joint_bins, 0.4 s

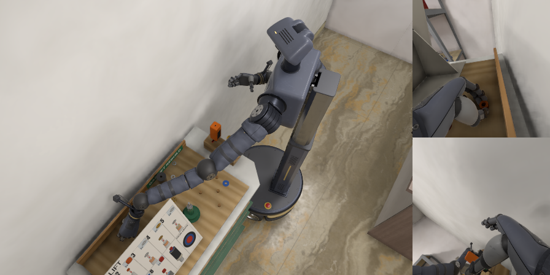R joints -42 12 -3 132 123 -48 -16, 265 -58 223, -5 96 28, 99 1 15, 96, tips 15 -12 123, 21 106 124, 4 106 125, -13 107 122, -28 104 102. L joints 39 43 24 32 -9 -49 68, 510 801 35, 37 6 -93, 14 -99 -1, 13, tips 15 -32 124, 24 -60 125, 6 -59 125, -10 -40 63, -21 -39 57. Torso joints 770. Camera -21 972 1500, 22 -46 -86, -92 -40 -2

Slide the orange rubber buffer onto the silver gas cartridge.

128 128 128 128 128 128 128 255 128 128 128 128 128 128 128 128 128 128 128 128 128 128 128 127 128 128 129 128 128 128 1 128 128 128 128 129 127 128 128 128 128 128 126 128 128 127 128
